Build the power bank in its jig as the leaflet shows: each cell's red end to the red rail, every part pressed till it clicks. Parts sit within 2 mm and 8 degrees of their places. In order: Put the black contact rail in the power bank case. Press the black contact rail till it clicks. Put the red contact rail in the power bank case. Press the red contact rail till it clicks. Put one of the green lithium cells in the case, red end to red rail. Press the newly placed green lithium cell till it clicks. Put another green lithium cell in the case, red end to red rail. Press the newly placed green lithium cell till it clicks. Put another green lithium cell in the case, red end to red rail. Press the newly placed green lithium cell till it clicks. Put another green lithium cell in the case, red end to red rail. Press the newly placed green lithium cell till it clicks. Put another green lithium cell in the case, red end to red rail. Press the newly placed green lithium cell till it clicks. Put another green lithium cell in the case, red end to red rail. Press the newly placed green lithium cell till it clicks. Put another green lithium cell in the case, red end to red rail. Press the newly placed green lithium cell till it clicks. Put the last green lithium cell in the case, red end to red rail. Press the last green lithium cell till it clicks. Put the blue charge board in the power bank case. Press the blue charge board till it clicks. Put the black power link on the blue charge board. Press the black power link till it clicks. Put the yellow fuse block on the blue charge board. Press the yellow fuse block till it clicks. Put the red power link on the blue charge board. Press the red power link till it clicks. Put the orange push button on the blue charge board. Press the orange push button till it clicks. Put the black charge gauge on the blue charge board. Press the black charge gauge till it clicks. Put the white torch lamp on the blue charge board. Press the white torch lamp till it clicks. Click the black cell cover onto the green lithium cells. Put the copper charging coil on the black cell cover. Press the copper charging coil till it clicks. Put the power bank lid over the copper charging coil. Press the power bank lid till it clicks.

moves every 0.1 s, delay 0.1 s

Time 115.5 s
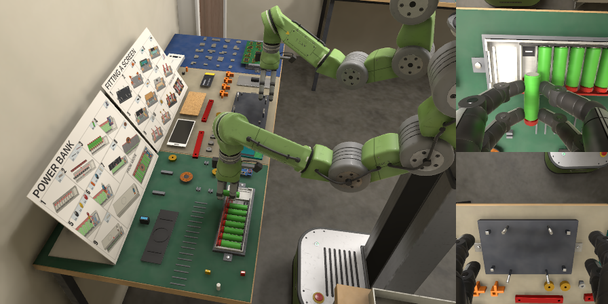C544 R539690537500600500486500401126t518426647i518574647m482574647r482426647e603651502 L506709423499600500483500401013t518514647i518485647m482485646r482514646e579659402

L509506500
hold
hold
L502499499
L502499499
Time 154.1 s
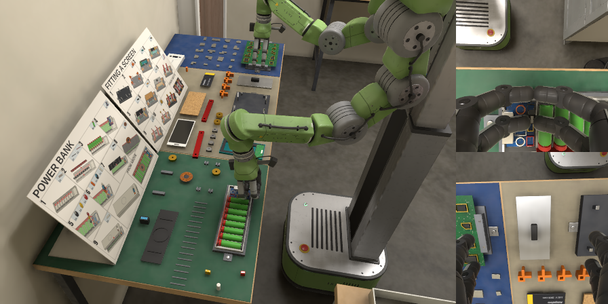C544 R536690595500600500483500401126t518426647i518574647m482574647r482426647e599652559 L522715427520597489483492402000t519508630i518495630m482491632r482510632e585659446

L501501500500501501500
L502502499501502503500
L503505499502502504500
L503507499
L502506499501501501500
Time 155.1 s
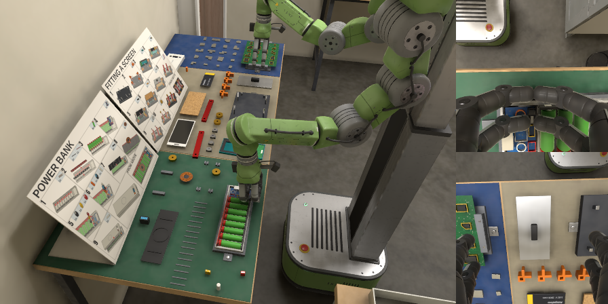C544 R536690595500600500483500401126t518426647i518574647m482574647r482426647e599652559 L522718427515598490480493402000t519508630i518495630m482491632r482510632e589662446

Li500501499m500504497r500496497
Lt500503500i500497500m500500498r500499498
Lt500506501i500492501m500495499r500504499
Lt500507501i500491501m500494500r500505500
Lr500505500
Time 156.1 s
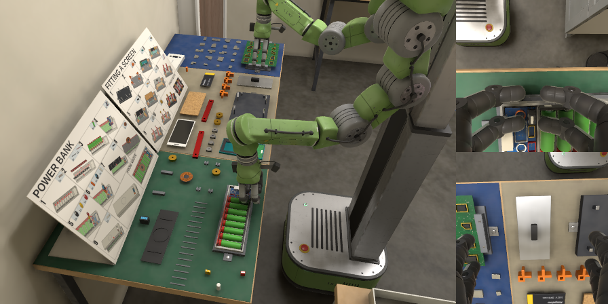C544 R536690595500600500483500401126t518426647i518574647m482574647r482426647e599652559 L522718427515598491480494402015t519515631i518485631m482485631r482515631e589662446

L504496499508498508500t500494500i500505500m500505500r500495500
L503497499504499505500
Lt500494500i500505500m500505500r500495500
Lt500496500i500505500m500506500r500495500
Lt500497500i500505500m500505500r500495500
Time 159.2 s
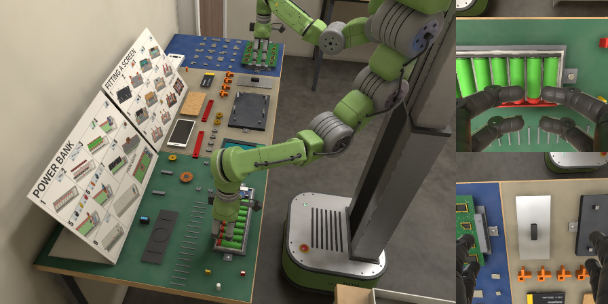C544 R536690595500600500483500401126t518426647i518574647m482574647r482426647e599652559 L500713390496600496480496402016t518516631i518484631m482484631r482516631e570657430

L475499459498501505500
L477499462499501504500
L483499471499500503500
L489498481498500503500
L495499492
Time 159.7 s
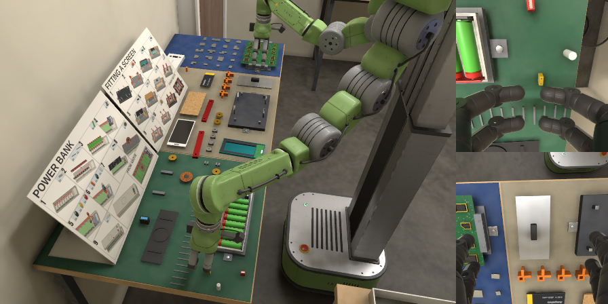C544 R536690595500600500483500401126t518426647i518574647m482574647r482426647e599652559 L487713369490599495480494402015t518515631i518485631m482485631r482515631e556646416

L499498498
hold
hold
hold
hold
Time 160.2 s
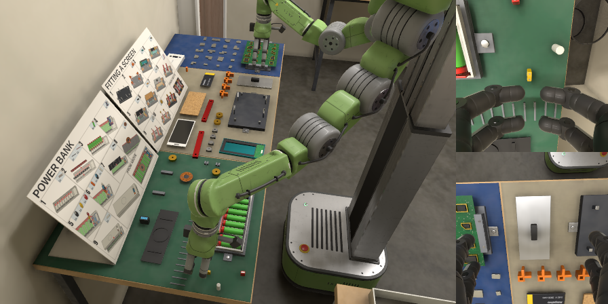C544 R536690595500600500483500401126t518426647i518574647m482574647r482426647e599652559 L485712366489599494480492402015t518515631i518485631m482485631r482515631e556645415

L501500501
L501499502
L501499502
hold
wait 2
L501504500
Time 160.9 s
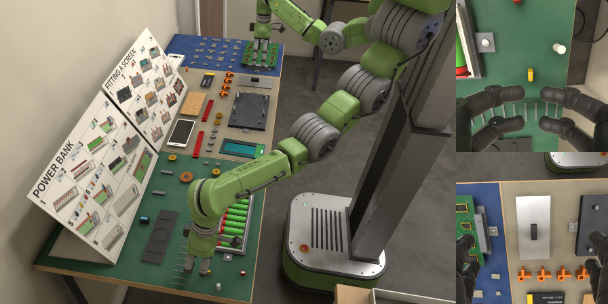C544 R536690595500600500483500401126t518426647i518574647m482574647r482426647e599652559 L485713367489599494480492402015t518515631i518485631m482485631r482515631e556646415

L502510500
L502515500
L502517501
L501514501
L501509501
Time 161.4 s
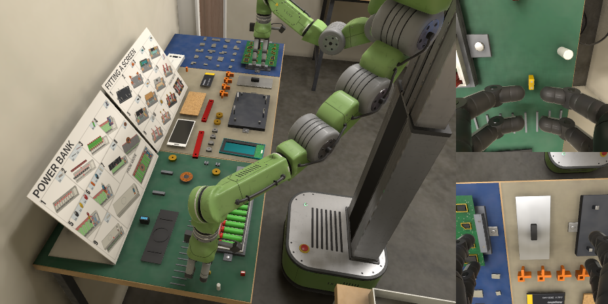C544 R536690595500600500483500401126t518426647i518574647m482574647r482426647e599652559 L485719367489599494480492402015t518515631i518485631m482485631r482515631e555646415

L501504501
hold
hold
Lt500497500i500503500m500503500r500497500
Lt500495500i500505500m500505500r500495500
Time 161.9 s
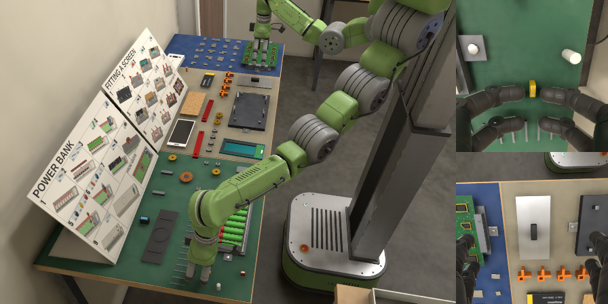C544 R536690595500600500483500401126t518426647i518574647m482574647r482426647e599652559 L486722367489599494480492402015t518515631i518485631m482485631r482515631e555646414

Li500505500m500505500r500495500
Lt500496500i500505500m500505500r500495500
Lt500496500i500505500m500505500r500495500
Lt500496500i500505500m500505500r500495500
Lt500500499i500501499m500501499r500499499
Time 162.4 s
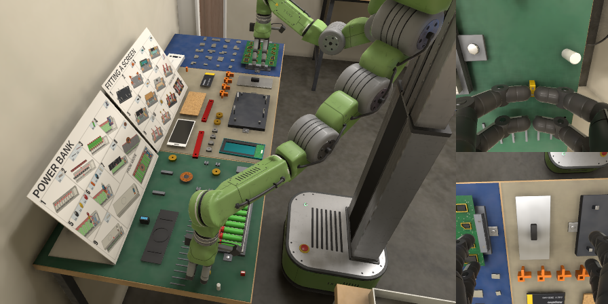C544 R536690595500600500483500401126t518426647i518574647m482574647r482426647e599652559 L485722367489599494480492402002t518509632i518491631m482492631r482508631e555646414

L501499501501500500500t501498497i500505496m500503497r500497497
Li500506496m500504497r500496497
L501499500t500496498i500506497m500505498r500495498
Lm500505498r500495498
Lt500496498i500507497
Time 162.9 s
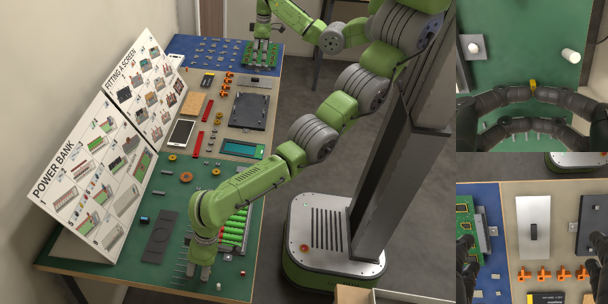C544 R536690595500600500483500401126t518426647i518574647m482574647r482426647e599652559 L485722367489599495480492402001t519509630i518492630m482494630r482506630e555646414

Lt500495498i500508496m500506497r500494497
L501499501t500494497i500509495m500507496r500493496
L502493501
L502486502t500493496i500511494m500508495r500491495
L504477509
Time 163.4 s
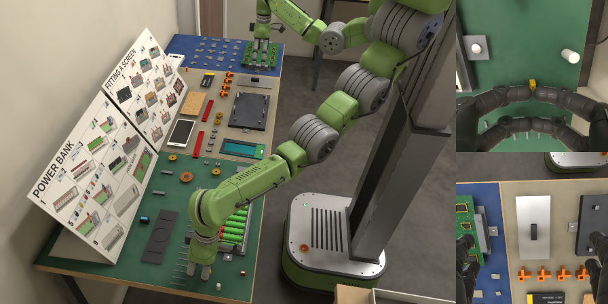C544 R536690595500600500483500401126t518426647i518574647m482574647r482426647e599652559 L486720367489599495480492402000t518508631i518492631m482494629r482506630e555646414

L508473521
L513479535
L517489548500499500500
L519497554
L519499554501499499500
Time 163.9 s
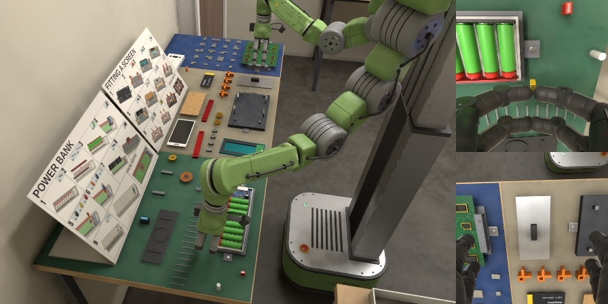C544 R536690595500600500483500401126t518426647i518574647m482574647r482426647e599652559 L491711384488599494481491402000t518509631i518492631m482494630r482506630e564654425

L519500553501499499500i501512493m500509495
L519500553501499499500
L519501554501498499500
L519501554
L518502552500499500500
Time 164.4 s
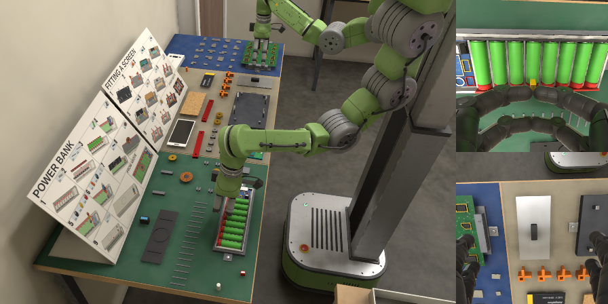C544 R536690595500600500483500401126t518426647i518574647m482574647r482426647e599652559 L501711412489599494483492402000t518509631i518492631m482494630r482506630e579662440

L517505547501499500500
L512510532
L506514516
L502510505
hold
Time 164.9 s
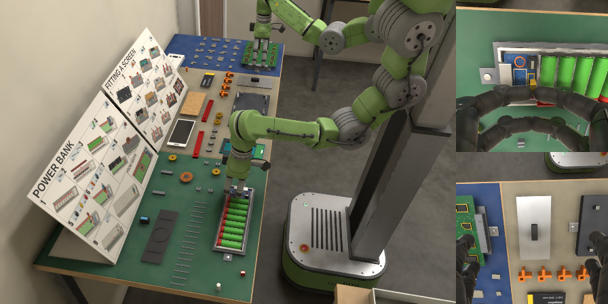C544 R536690596500600500483500401126t518426647i518574647m482574647r482426647e599652559 L507715430489599494484492402000t518509631i518492631m482494630r482506630e589665446

hold
hold
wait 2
L501502500501500500500
L501505500502499501500
L501506500
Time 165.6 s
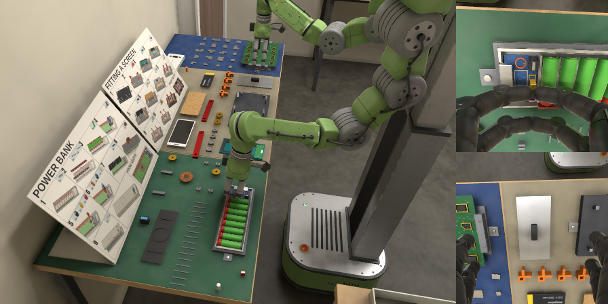C544 R536690595500600500483500401126t518426647i518574647m482574647r482426647e599652559 L507716430489599495484493402000t518509631i518492631m482494630r482506630e589665446

L501506500i501512492
hold
Li501511493
Li501511493
Li501511493
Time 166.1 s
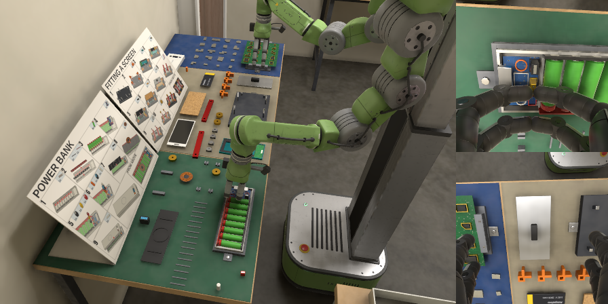C544 R536690595500600500483500401126t518426647i518574647m482574647r482426647e599652559 L507718430488599496485494401000t518509631i518493631m482494630r482506630e590666446

Lt500495496i501509494m500507496r500493496
Lt500498499i500503498m500503499r500497499
Lt500501500i500499500m500499500r500501500
Lt500501500i500498500
Lt500503500i500497500m500498499r500502499
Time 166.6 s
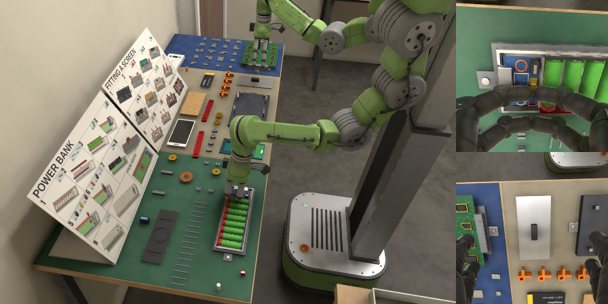C544 R536690595500600500483500401126t518426647i518574647m482574647r482426647e599652559 L507718430488599496485494401001t518509631i518492631m482493630r482507630e590666446

Lt500503500i500497500m500498499r500502499
Lt500505500i500494500m500494500r500506500
Lt500503500
Li500497500m500496501
Lm500498501r500502501
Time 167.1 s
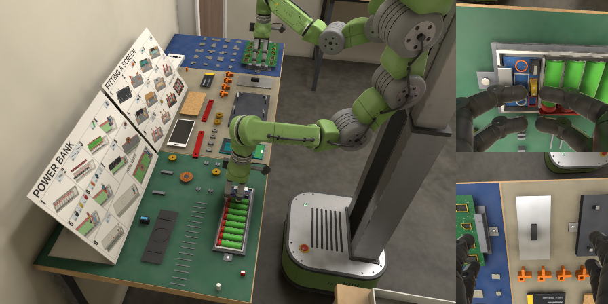C544 R536690595500600500483500401126t518426647i518574647m482574647r482426647e599652559 L507718430488599496485494401012t518514631i518486631m482488630r482512630e590666446

L501499499501500499500
L500497499503501497500
L500495499504502495500
L500496499503501496500
L501498499502500498500
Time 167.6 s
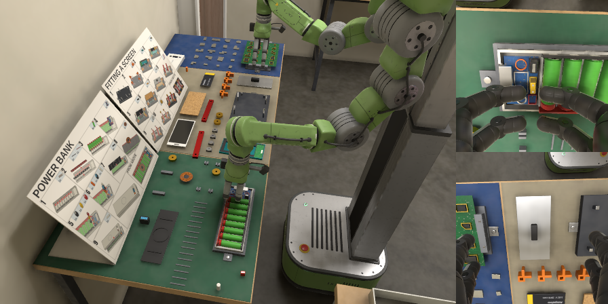C544 R536690595500600500483500401126t518426647i518574647m482574647r482426647e599652559 L507717430493600500483499401013t518515631i518486631m482487630r482513631e587665445

hold
Lt500496499i500503499m500503500r500497500
Lt500494499i500506499m500505500r500495500
Lr500495500
Lt500496500i500505500m500505500r500495500
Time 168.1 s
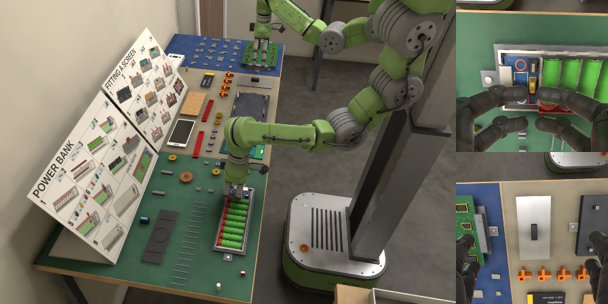C544 R536690595500600500483500401126t518426647i518574647m482574647r482426647e599652559 L507717429494600501483500401007t518511630i518488630m482489631r482511631e586664445

Lt500497500i500505500m500505500r500495500
Lt500497500m500505500r500496500
L501500500t500496500i500503500r500497500
L501501500t500497498i500506497m500507496r500493496
L501503500t500498499i500504498m500504497r500495497
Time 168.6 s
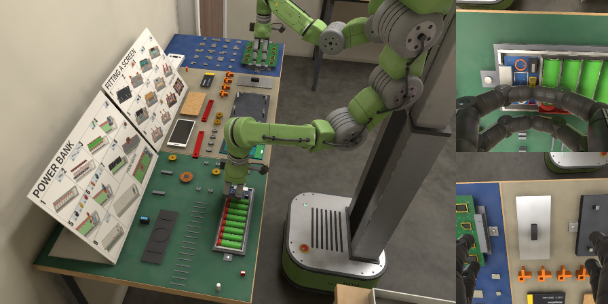C544 R536690595500600500483500401126t518426647i518574647m482574647r482426647e599652559 L507717429494600501483500401000t518506631i518493631m482494632r482507632e586664445

L501506500i500505497m500504497r500495497
L501508500t500498499i500504498m500504498
L502510500t500496497i500508496m500508495r500491495
L502512500t500490494i500516490m500517488r500483488
L502512500t500485491i500523484m500524481r500476481
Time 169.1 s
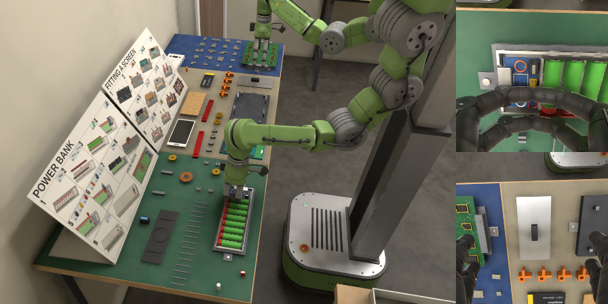C544 R536690596500600500483500401126t518426647i518574647m482574647r482426647e599652559 L507719430494600501483500401000t518506629i518494629m482494631r482506631e586665445

L502512500t500485491r500476480
hold
Lr500476482
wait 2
L502502500t500483489i500527481m500528476r500472476
L502494499r500472475
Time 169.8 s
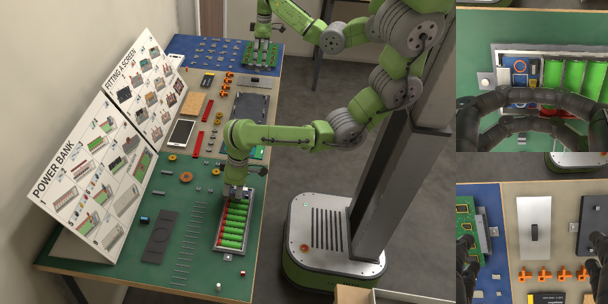C544 R536690596500600500483500401126t518426647i518574647m482574647r482426647e599652559 L507719430494600501483500401000t518505627i518495627m482495630r482505630e585665445

L502487496t500488493i500519487m500520484r500480484
L501482489t500501498i500502496m500503495r500497495
L502485474499499501500t500510501i500489501m500490500r500510500
L503490458498497501500t500510502i500488502m500489501r500512501
L502495449498497501500t500508502i500489502r500510502
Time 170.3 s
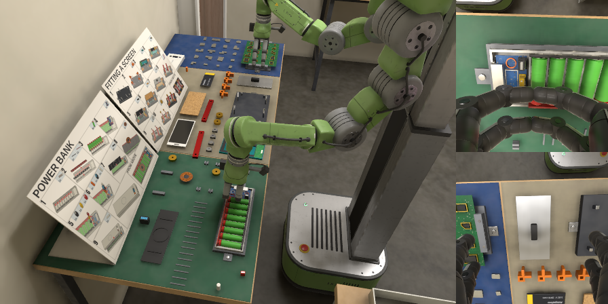C544 R536690595500600500483500401126t518426647i518574647m482574647r482426647e599652559 L507714424494600501484500401000t519509629i518494628m482493628r482507629e585663444

L501498445498497501500
L501500445498497502500i500498500
L501500445497497502500
L502500445497497501500
L502499445497497501500
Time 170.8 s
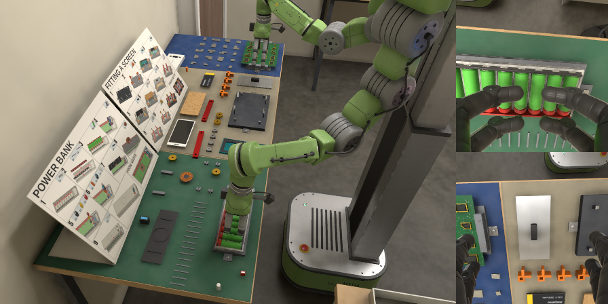C544 R536690595500600500483500401126t518426647i518574647m482574647r482426647e599652559 L508713395491600497489497401017t519517631i518484630m482484630r482516631e579661435

L502499447497497501500
L502499451497497501500
L501499462498498501500
L501499475498498501500
L501499488
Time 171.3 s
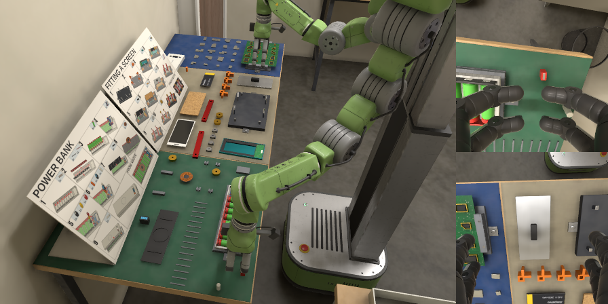C544 R536690595500600500483500401126t518426647i518574647m482574647r482426647e599652559 L508713368490599494494493400017t519517631i518484630m482484630r482516631e573657422

hold
hold
hold
L501504501500501500500
L501510501
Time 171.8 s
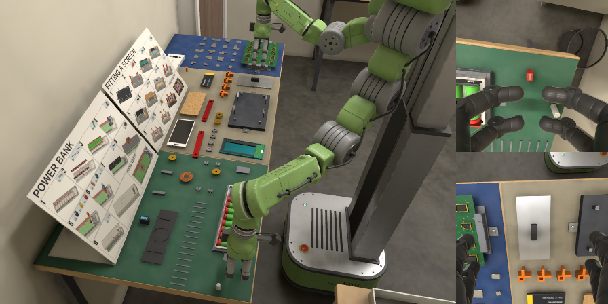C544 R536690595500600500483500401126t518426647i518574647m482574647r482426647e599652559 L508713365490599492496492400017t519517631i518484630m482484630r482516631e572656421

L501516501500502501500
L501518501
L502514501
L502509500500500500500
L501504500
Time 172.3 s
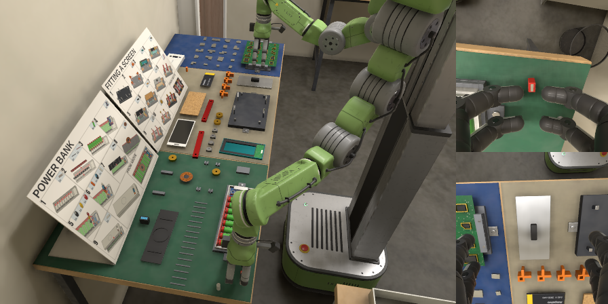C544 R536690595500600500483500401126t518426647i518574647m482574647r482426647e599652559 L509721365489599493493492401017t519517631i518484630m482484630r482516631e573658421

hold
hold
Lt500496500i500503500m500503500r500497500
Lt500494500i500505500m500505500r500495500
Lr500495500
Lt500496500i500505500m500505500r500495500
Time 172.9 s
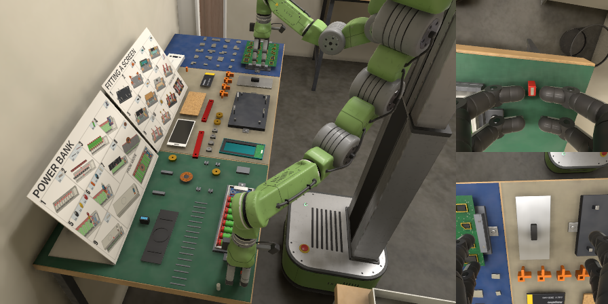C544 R536690595500600500483500401126t518426647i518574647m482574647r482426647e599652559 L509722365489599493493492401014t519515631i518485630m482485630r482515631e573658421

Lt500497500i500505500m500505500r500495500
Lt500497500i500505500m500505500r500495500
Lt500501500i500501500m500505500r500495500
Lt500499499i500502499m500501499r500498499
Lt500497497i500506496m500504497r500496496
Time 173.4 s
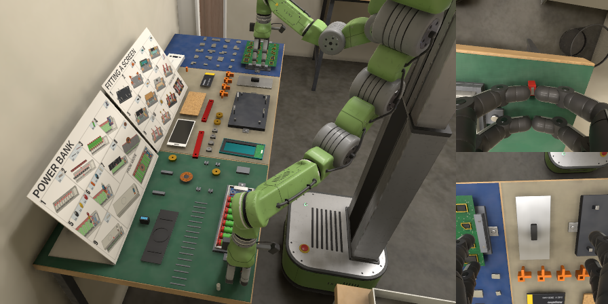C544 R536690595500600500483500401126t518426647i518574647m482574647r482426647e599652559 L509722365489599493493492401004t519510631i518490631m482493631r482507631e573658421

Li500505497
Lt500496498i500506497r500496497
Li500507497m500505498r500495498
Lt500495497i500508496m500506497
Lr500494497
Lt500494497i500509495m500507496r500493496
L501499500i500510495m500508496r500492496
L501494500t500493496i500511494m500508495r500491495
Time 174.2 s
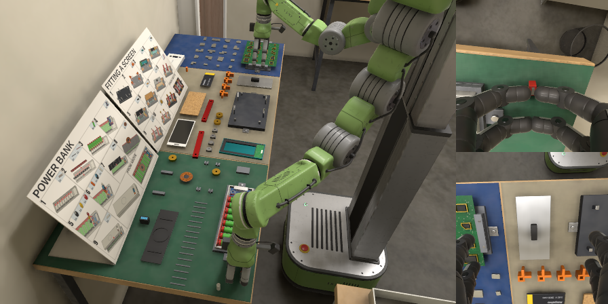C544 R536690595500600500483500401126t518426647i518574647m482574647r482426647e599652559 L509722365489599493493492401003t519510630i518491631m482494629r482506630e573658421

L501486502
L500477510
L498472520500501500500
L497479536500502500500
L496489550500502500500
